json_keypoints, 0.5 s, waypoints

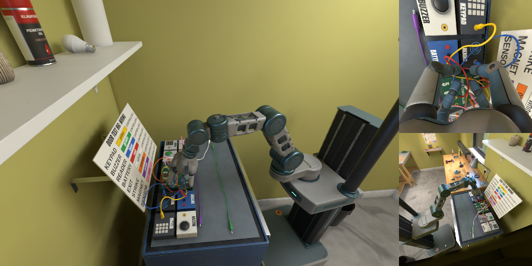R 746 27 1079, 33 -5 -94, 52 -82 23, 33, tips 0 -27 158, 26 0 157, 0 26 157, -26 0 158. Base. Camera 771 561 1676, -19 -81 -55, -97 23 -1
{"arm": {"points": [706.4, 33.6, 1192.0, 732.1, 48.9, 1072.8, 759.8, 5.0, 1085.0], "thumb": [0.0, -26.5, 157.8], "index": [25.8, 0.0, 157.3], "middle": [0.0, 25.8, 157.4], "ring": [-26.3, 0.0, 157.6]}, "base": [0.0, 0.0, 0.000]}

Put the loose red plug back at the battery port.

{"arm": {"points": [710.8, 32.6, 1178.9, 736.6, 48.2, 1059.7, 764.6, 4.0, 1072.1], "thumb": [0.0, -26.9, 157.8], "index": [26.2, 0.0, 157.1], "middle": [0.0, 26.9, 157.7], "ring": [-26.3, 0.0, 157.3]}}
